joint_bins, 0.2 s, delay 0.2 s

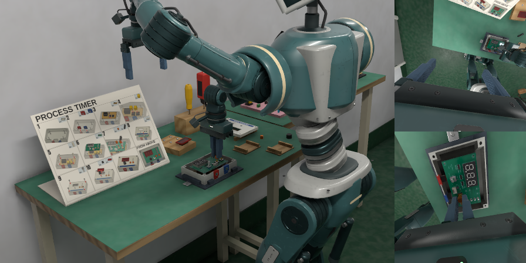R joints 72 7 -98 97 71 -82 3, 351 50 71, 0 1 -100, 100 0 0, 11. L joints 1 121 25 113 129 -98 33, 322 345 438, 0 0 -100, 0 -100 0, 110. Torso joints 449. Base. Camera -752 1198 818, 67 -64 -38, -71 -71 -4

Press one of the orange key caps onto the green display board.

127 128 127 127 127 129 128 0 128 128 128 128 128 128 128 255 128 128 128 128
